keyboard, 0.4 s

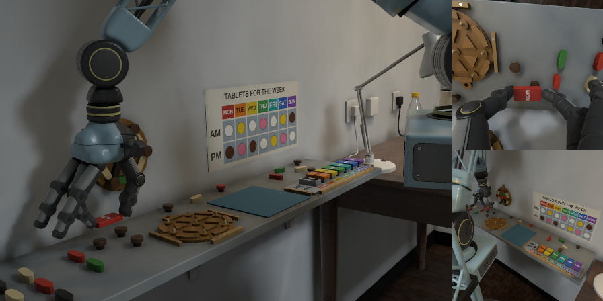R -234 270 832, -6 100 4, -65 0 -76, 54, tips 0 -40 176, 30 116 163, 0 38 178, -30 116 163. Camera 340, -1 19 98, 100 4 0

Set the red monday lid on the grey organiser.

> d79 w36 e13 x15
